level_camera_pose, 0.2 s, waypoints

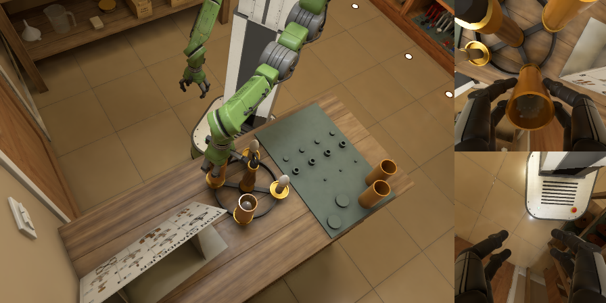R -42 1327 1036, 0 100 0, 92 0 -39, 70, tips 18 -43 147, 18 43 147, -18 43 147, -18 -43 147. L 53 1022 504, -1 100 1, -54 0 -84, 39, tips 19 27 146, 18 -28 146, -18 -28 146, -18 27 146. Base. Camera 2029, 7 88 48, 100 -8 0
R489832509500600500592500461070t500500500i500500500m500500500r500500500 L513756376499600501446500416039t500500500i500500500m500500500r500500500 B500500500

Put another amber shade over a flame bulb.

L513759376499600501446500416024t499490497i502516496m502516496r502484496
